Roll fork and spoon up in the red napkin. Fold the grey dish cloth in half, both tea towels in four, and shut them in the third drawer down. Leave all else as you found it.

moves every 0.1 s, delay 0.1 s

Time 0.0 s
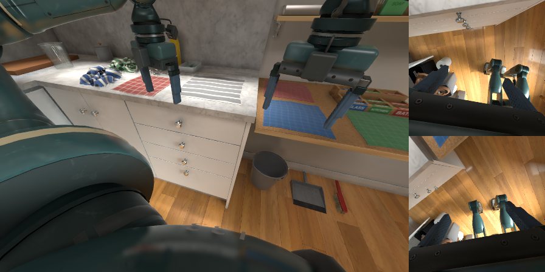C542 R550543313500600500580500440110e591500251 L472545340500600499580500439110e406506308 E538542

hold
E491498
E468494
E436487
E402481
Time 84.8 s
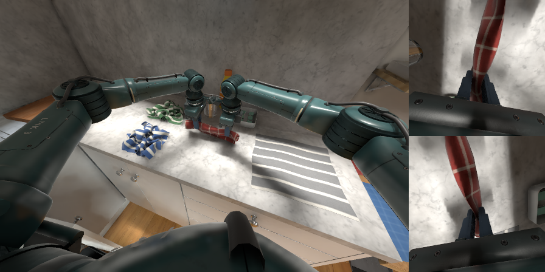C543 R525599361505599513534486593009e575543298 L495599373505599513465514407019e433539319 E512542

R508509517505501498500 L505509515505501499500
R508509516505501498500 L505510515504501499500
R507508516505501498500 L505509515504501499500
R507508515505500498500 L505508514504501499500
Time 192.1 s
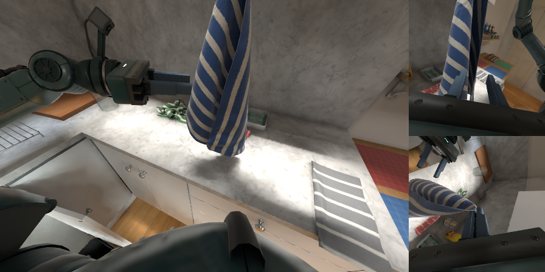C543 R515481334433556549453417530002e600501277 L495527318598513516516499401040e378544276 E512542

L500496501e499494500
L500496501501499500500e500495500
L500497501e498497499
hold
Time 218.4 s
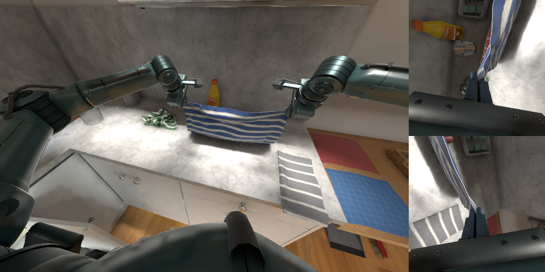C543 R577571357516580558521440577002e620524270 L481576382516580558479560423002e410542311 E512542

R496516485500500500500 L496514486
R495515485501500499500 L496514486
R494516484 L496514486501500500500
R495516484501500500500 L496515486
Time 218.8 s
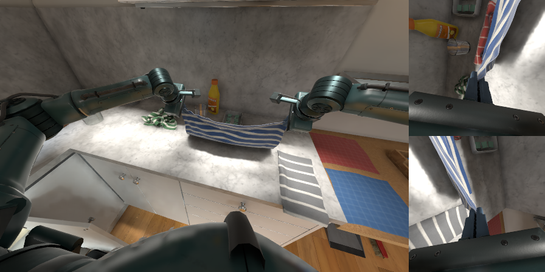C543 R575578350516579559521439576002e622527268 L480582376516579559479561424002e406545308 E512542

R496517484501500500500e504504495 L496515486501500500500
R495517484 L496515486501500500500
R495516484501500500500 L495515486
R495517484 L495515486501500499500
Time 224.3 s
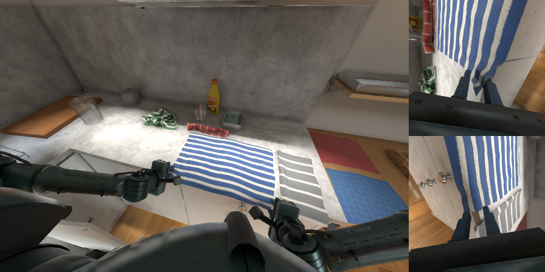C543 R561626297519570569519429567026e621561267 L467626331519570569482572433026e386563284 E512542

hold
hold
hold
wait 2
R499500498496500501504 L496495493499500500504
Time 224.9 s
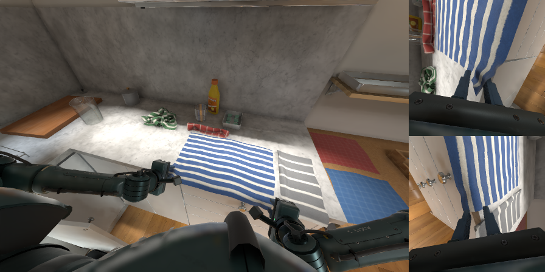C543 R561626297519570569519429567026e621561267 L467626331519570569482572433026e386563284 E512542

R499500496492500502500 L493489486497500501500
R499499494490500502500 L492486484496500501500
R498499495490499503500 L494486487496501501500
R498498495489499503500 L497486492496502503500
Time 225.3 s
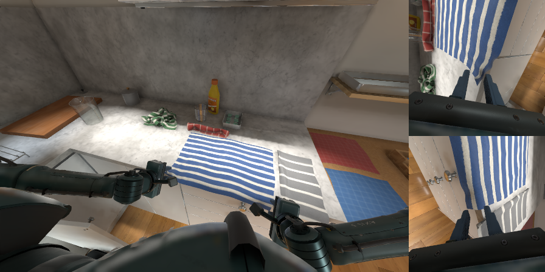C543 R560626296517578561520437575030e622559266 L465622325518573566481569430030e384560281 E512542

R499496496488500503500 L500486497495504505500
R499495496487501504500 L503485499494506506500
R498493497487502505500 L506485500494507507500
R497488499489506506500 L509484501494508508500
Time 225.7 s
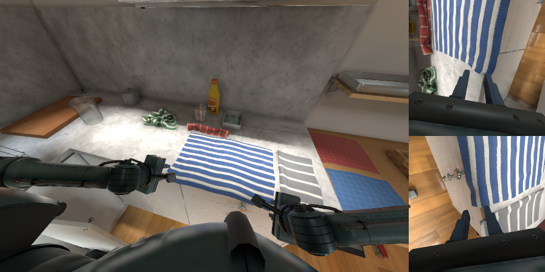C543 R560624294513588546524453585030e624554265 L465616324517579559471561427030e383556281 E512542

R496484501491510507500 L511484501494509509500
R494480504491512507500 L512486502494509509500e512492521
R492478505491512507500 L513488502495510508500
R491480506493513507500 L513489504496511508500
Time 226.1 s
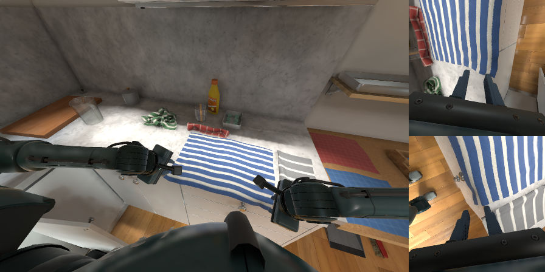C543 R558617295510595531540468586030e625548265 L470609325514586550454550427030e387554288 E512542

R491485506494514507500e494491508 L513490505497512507500
R491488507496515506500 L514491506498512507500
R491490508498515504500 L515491507499512507500
R491491508499515503500 L516492508499511506500
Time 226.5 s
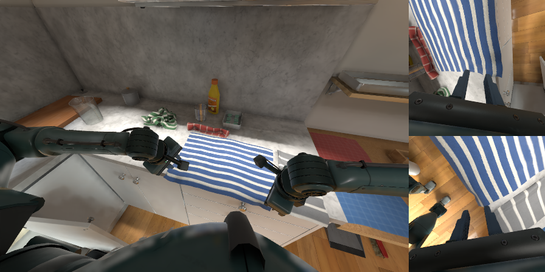C543 R554610297506597522559479578030e623544268 L476605327513589544437541435030e393551296 E512542

R491493508499514503500 L515493509499510506500
R490494508499513504500 L515494509499510505500
R490495507500512504500 L514496509498509505500
R491497507500511503500 L513497509499509505500
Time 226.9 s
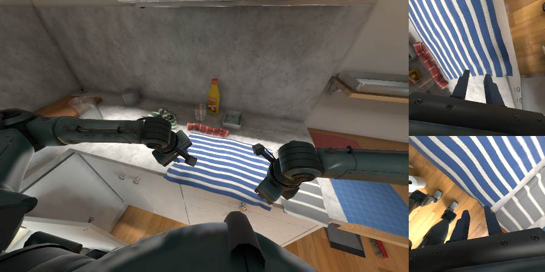C543 R549607301506598519576484562030e619544273 L483602331512591539423533446030e401549304 E512542

R491498507499511502500 L513497508499508504500
R491498507499510502500 L513498508499508504500
R492499506500509502500 L512499508499507504500
R495500503500506502500 L508500505
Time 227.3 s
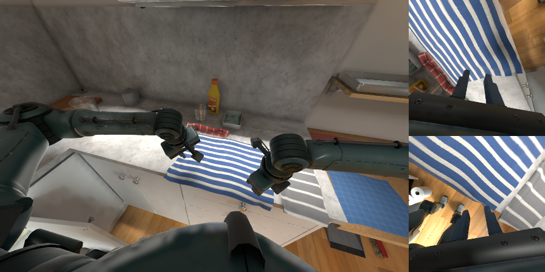C543 R545606304505598517585487550030e616545277 L488601334510593536415527455030e407548308 E512542

R498500501
hold
hold
B505499499
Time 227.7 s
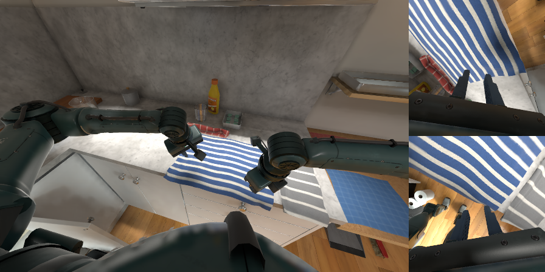C543 R545606304505598517587488548030e616545277 L489601335510593536415527455030e408548309 E512542

B516498498
B529497496
B534496495
B527497496
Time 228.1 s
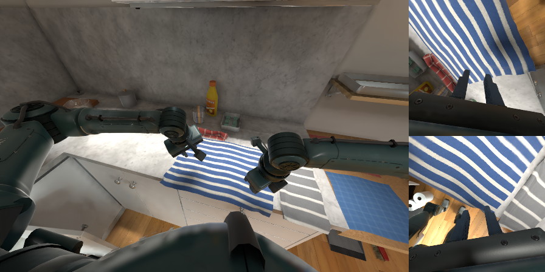C543 R545606304505598517586487549030e615545276 L489601335510593536415527455030e407548307 E512542

L500499499500501500500
hold
hold
hold
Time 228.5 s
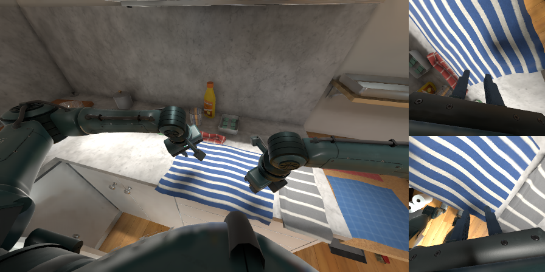C543 R545606304505598517586487549030e616545278 L489601335511593536414527456030e408548310 E512542

hold
hold
hold
R494500500500503501500 L506500503500503501500
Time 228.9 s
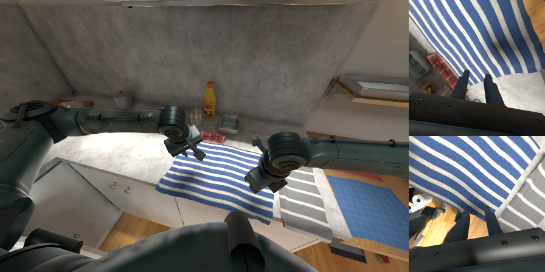C543 R545606304505598517586487549030e616545277 L489601335511593536414527456030e408548309 E512542

R488501502500507501500 L512501508500507503500
R485501503500509501500 L517501511499510504500
R483501503501511502500 L518502512499511505500
R479502503501513503500 L521503514499512505500
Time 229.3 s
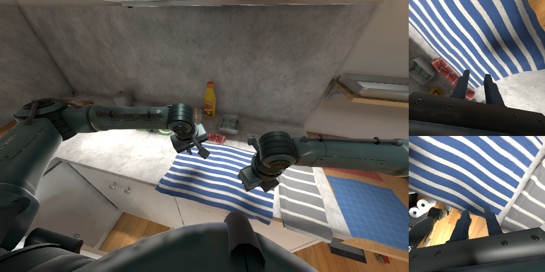C543 R539606305505598517592489537030e610547282 L495602339510594534408522467030e415548313 E512542

R476504504501514503500 L524505516499514506500
R474506504501515503500 L527506519499516507500
R473506504501517503500 L529507520499517507500
R473507505501518503500 L530508521500517507500
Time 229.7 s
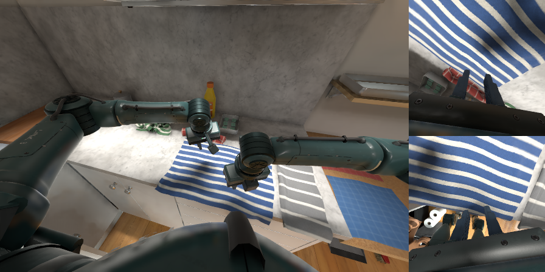C543 R529608306505598517598492519030e603549287 L505604346508595530402513486030e424548316 E512542

R473508505501517503500 L529510522500517506500
R474510505501516503500e476509511 L528513522499516505500
R477511504501515503500e480509508 L525516520499514504500
R481511504501513503500e482509506 L522517518500511504500
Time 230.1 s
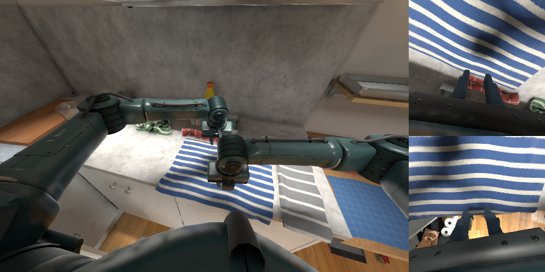C543 R518612308505598517600496494030e592554292 L517609355507596527401505509030e439548320 E512542

R484511503501511502500 L519517516500510503500
R486510503500510502500 L516516513500508502500
R488508502500508502500 L512514512500507502500
R493505502 L507508507
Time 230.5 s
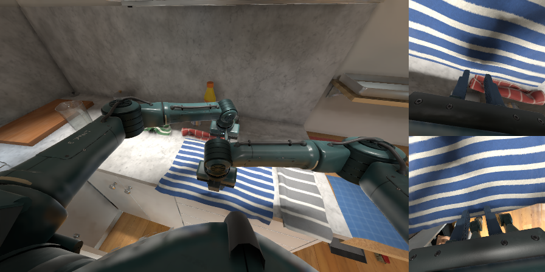C543 R511616309505599517597499477030e585557294 L524615362507597525403501523030e450551320 E512542

hold
R500500500500501500500
hold
hold
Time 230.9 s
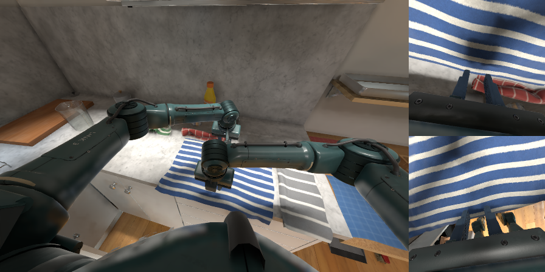C543 R510617309505599517597500474030e583559294 L526617363506597525403500525030e453552320 E512542

R501506500 L501506500
R502512500 L502512500
R503520500 L504520500
R503523499501499500500 L504523500
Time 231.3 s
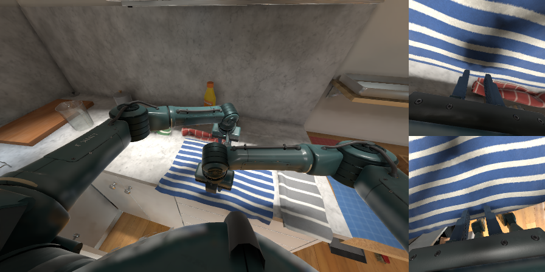C543 R510620309505599517597500474030e583560294 L526620363507597525403500525030e454554320 E512542

R503522499 L504522499
R502516500 L503515499
R501509500 L501508500
hold
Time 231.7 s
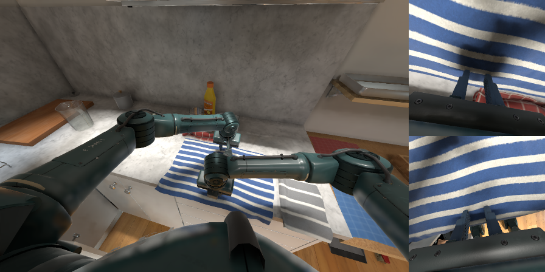C543 R512629309505598518597500475030e584564292 L528628363506597525403500525030e457558318 E512542

L500500500500501500500
hold
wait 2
R500501500 L500501501
R501502500 L500503501
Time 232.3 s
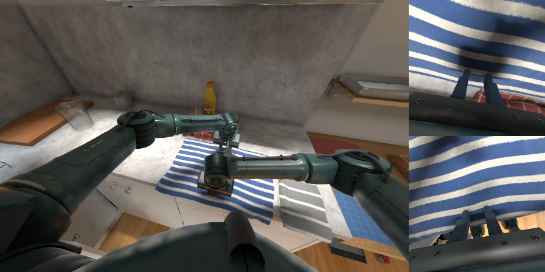C543 R512629309505598518597500475030e584565292 L528629363507597525403500526030e457559318 E512542

R501503500 L500504501
R500503501 L500504501
R500503501 L501504500
R500503501 L501504500
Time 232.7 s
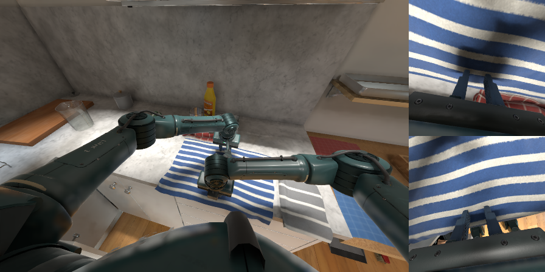C543 R512630309504598517597500475030e584565292 L528630363507597525403500526030e457559318 E512542

hold
L500505500
hold
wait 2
R500503501500500501495 L500504500500500500495
